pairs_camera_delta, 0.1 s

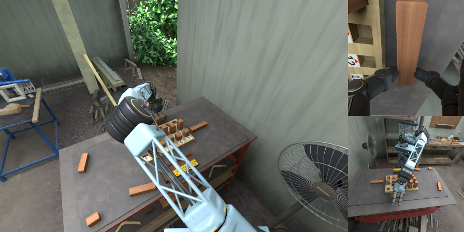R -97 0 1127, 24 57 79, -60 -55 58, 25, tips 0 -24 175, 30 105 172, 0 24 177, -30 104 171. Base. Camera 822, 0 -76 -65

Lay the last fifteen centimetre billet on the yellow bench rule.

position x=+11 y=-23 z=-80 rotation rx=+1.5 ry=+10.6 rz=+19.9 grip=-15 thumb thumb_x=+0 thumb_y=+29 thumb_z=-13 index index_x=+0 index_y=+3 index_z=-2 middle middle_x=+0 middle_y=-43 middle_z=-23 ring ring_x=+0 ring_y=-6 ring_z=+4 | base forward=+0 left=+0 turn_left=+0.0
